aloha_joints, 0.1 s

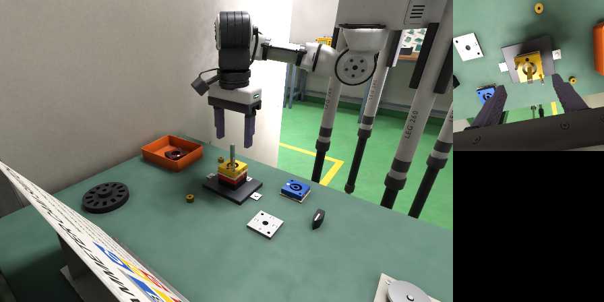R joints 51 97 -78 113 -79 98 -139, 679 47 141, 0 0 -100, 39 -92 0, 70. Torso joints 627. Base. Camera 945 510 390, -41 -78 -47, -88 48 -1
[0.893, 1.688, -1.364, 1.978, -1.378, 1.714, -2.428, 0.63, 0.627, 0.000, 0.000, 0.000]

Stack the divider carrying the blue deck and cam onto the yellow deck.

[0.874, 1.713, -1.329, 2.040, -1.329, 1.721, -2.339, 0.67, 0.627, 0.000, 0.000, 0.000]
